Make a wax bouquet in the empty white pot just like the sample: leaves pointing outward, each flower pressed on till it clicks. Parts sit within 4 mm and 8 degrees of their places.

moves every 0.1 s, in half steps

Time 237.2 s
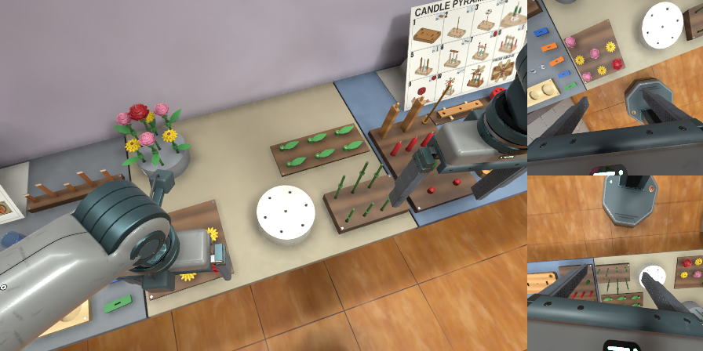C562 R568621303500600500400500493128e650567285 L463642276500600500600500508128e416553208

R502498498 L502498498
B503503506
B510510521
B519520539
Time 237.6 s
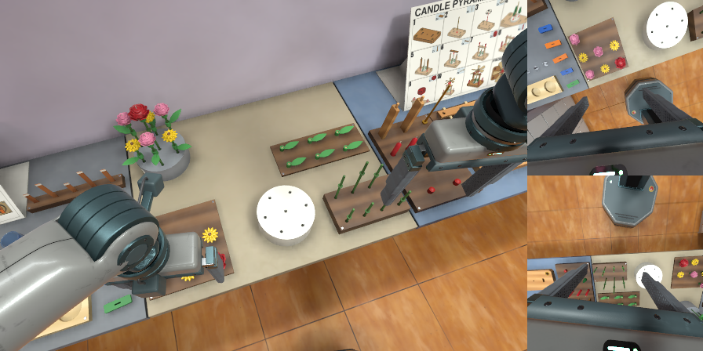C562 R562620305499600500401499489128e645567288 L458641274499600500599501512128e413553206

B525527552
B527530557
B525528553
B519521540
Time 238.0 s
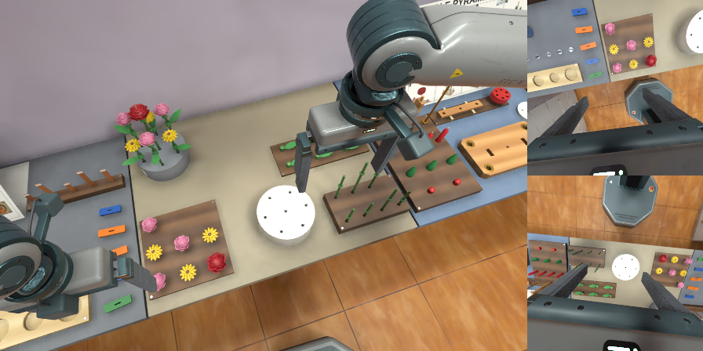C562 R526621314501600499404501474128e614567309 L428643267501600500596499527128e397554193

B509511521
hold
hold
hold
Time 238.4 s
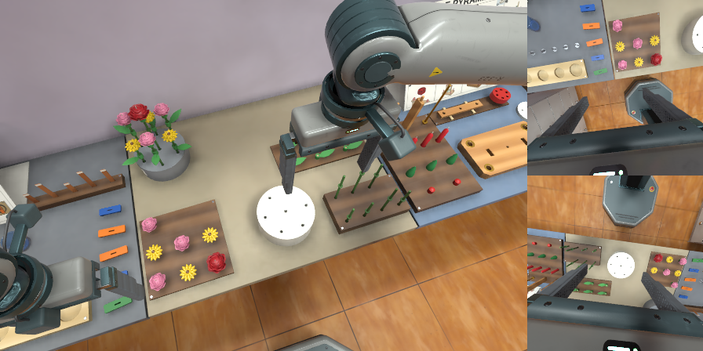C562 R524620313500600500404500472128e607566313 L427641264500600500596500529128e394553189

hold
hold
hold
hold
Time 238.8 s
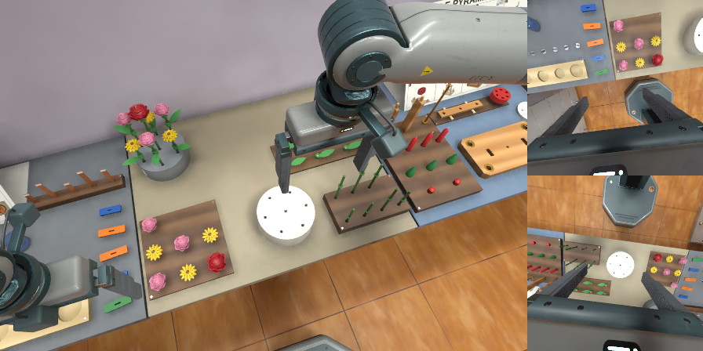C562 R522621314500600500404500472128e606567313 L425642265500600500596500529128e394554189

hold
hold
hold
hold
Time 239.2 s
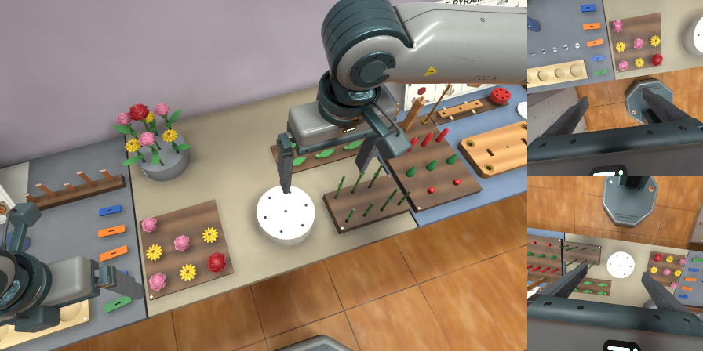C562 R522620314500600500404500472128e606567313 L426642265500600500596500529128e394554189

hold
hold
R510504500500500500460
R518514501500500500460
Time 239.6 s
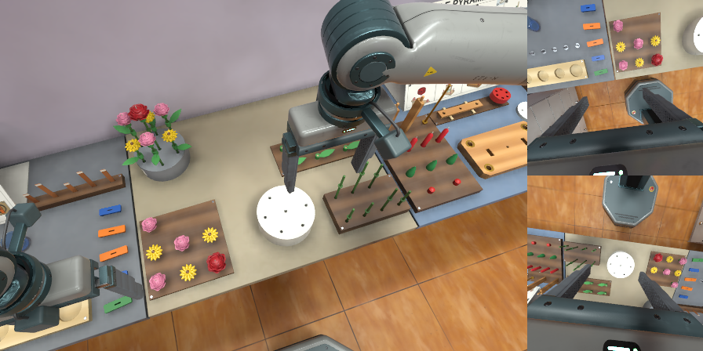C562 R523621314500600500404500472098e606567313 L426642265500600500596500529128e394554189

R531536505500504500460
R544560509500508500460
R559586513500512500460
R567606516500516500467e569560514
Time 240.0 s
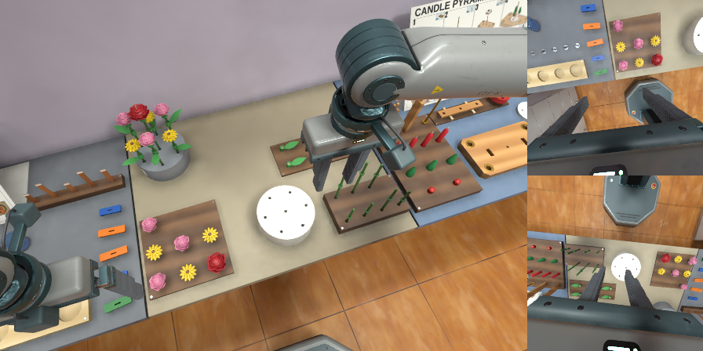C562 R529631315501600500403500476031e612571314 L426642265500600500596500529128e394554189

R573618517500518500500e575564511
R573622517500518502500e574568509
R573624515500518502500e572568505
R571622515500518500500e567570504
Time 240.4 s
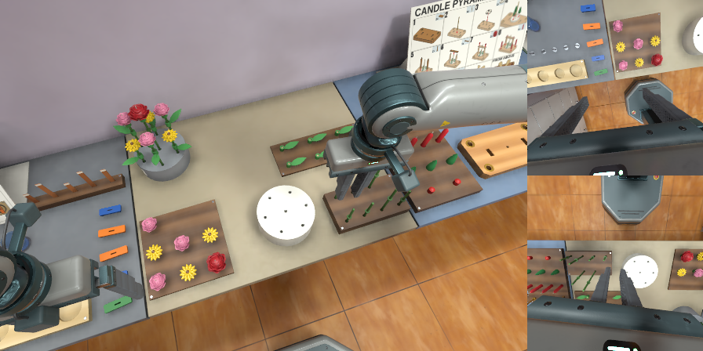C562 R541650318500600500401500485022e624582316 L426642265500600500596500529128e394554189

R561612513500516500500
R548596511
R531574505500506500500
R520554501
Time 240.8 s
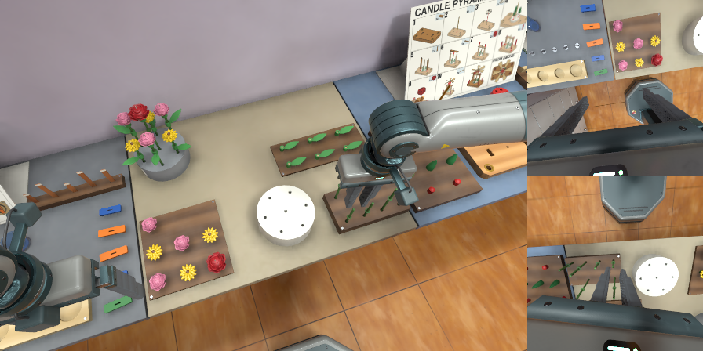C562 R548665320500600499400500491022e632591316 L426642265500600500596500529128e394554189

R510534500
R504520499
R502510500
hold
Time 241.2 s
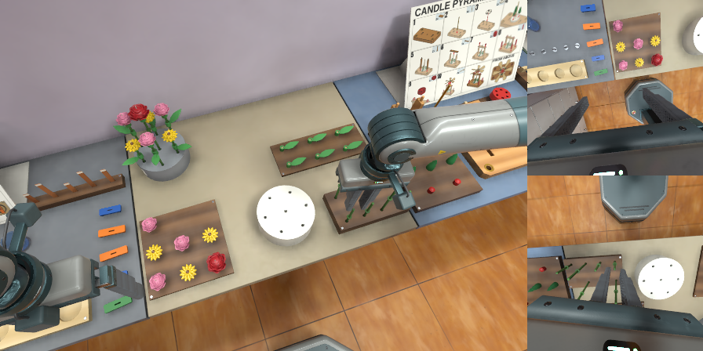C562 R548669320500600499400500492022e633594316 L426642265500600500596500529128e394554189

hold
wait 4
R501496496
hold
hold
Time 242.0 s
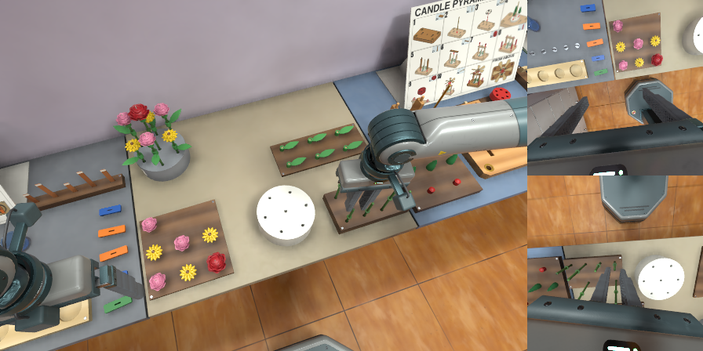C562 R549669320500600499400500492022e633594316 L426642265500600500596500529128e394554189

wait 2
R504512497
R504528497
R505548495
R503556495502500500500
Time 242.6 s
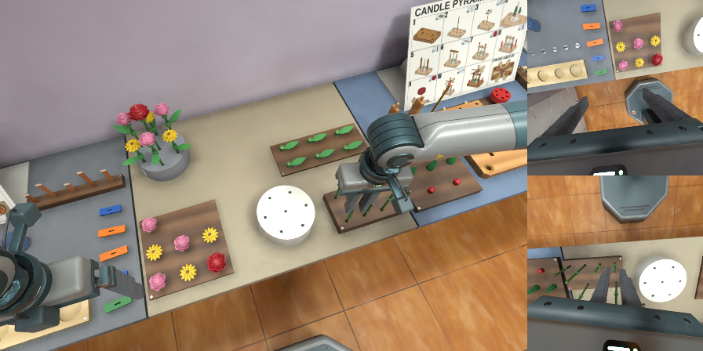C562 R549672320500600499400500492022e633596317 L426642265500600500596500529128e394554189

R502552498e497524507
R502542498
R502526498
R502518498
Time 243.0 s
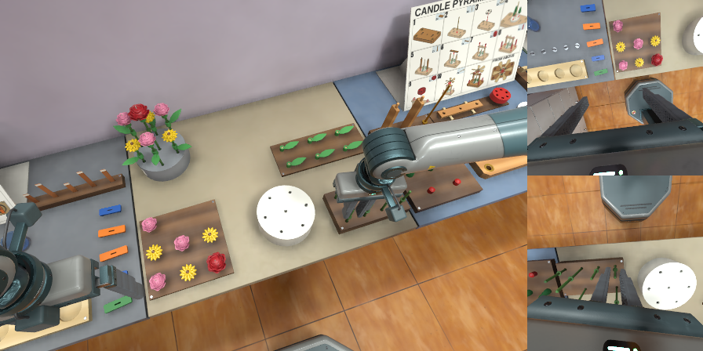C562 R549680320501600500400501492022e633600318 L426642265500600500596500529128e394554189

hold
R502504498500500502478
hold
hold
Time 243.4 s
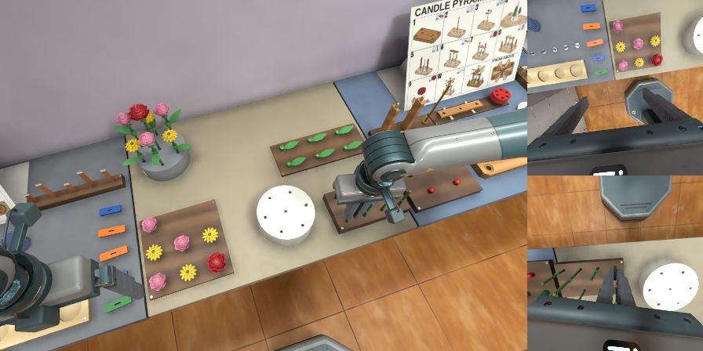C562 R549681319500600500400500492005e633600318 L426642265500600500596500529128e394554189

hold
R500496500
R500482500
R500464500
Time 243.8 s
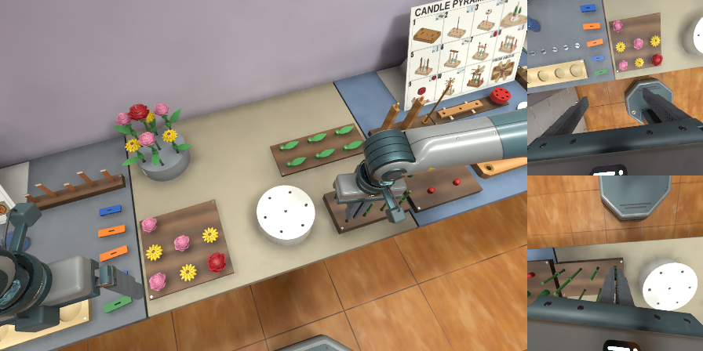C562 R549680320500600500400500492005e633600317 L426642265500600500596500529128e394554189

R498440498
R491426497
R465424499500502500500
R434432502e429454513
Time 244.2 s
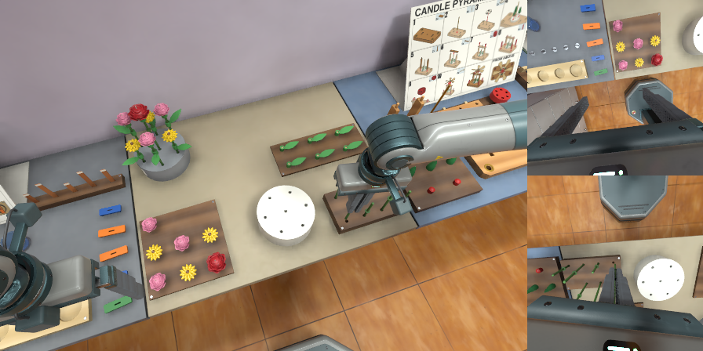C562 R546669320500600500400500492005e632595317 L426642265500600500596500529128e394554189

R399446503498504500500
R375460505498506500500
R361470505500506502500
R357476506500506502500
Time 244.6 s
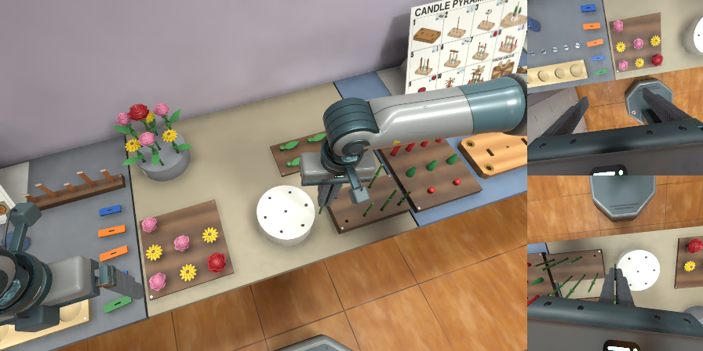C562 R527663321500600499400500495005e615590321 L426642265500600500596500529128e394554189

R355480506501506504500e360488512
R357482506e363490505
R371488506501504504500
R389492505
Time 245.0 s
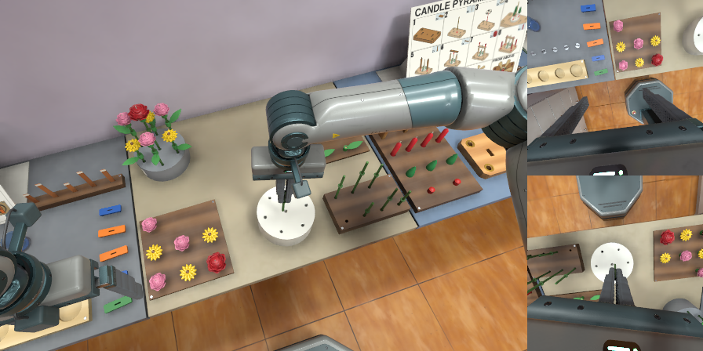C562 R505661322499600499400499498005e593588322 L426642265500600500596500529128e394553189

R422502504
R450508504
R476512502
R492512499
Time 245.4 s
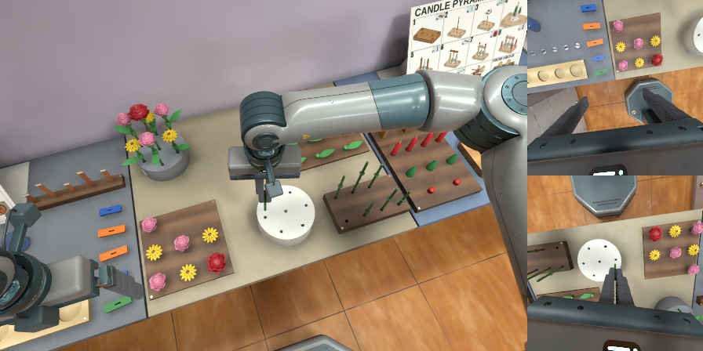C562 R496662323499600499400499498005e583589322 L426642265500600500596500529128e394553189

hold
hold
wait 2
R504500497
R503502495
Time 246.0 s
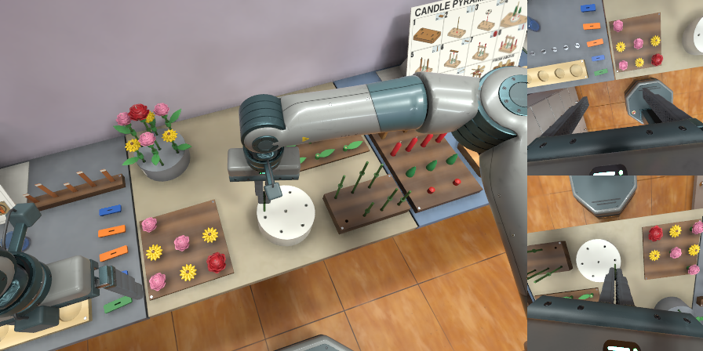C562 R496663323498600499400498498005e582590322 L426642265500600500596500529128e394553189

R503506491
R502508490
R502508488498500500500
R502508490
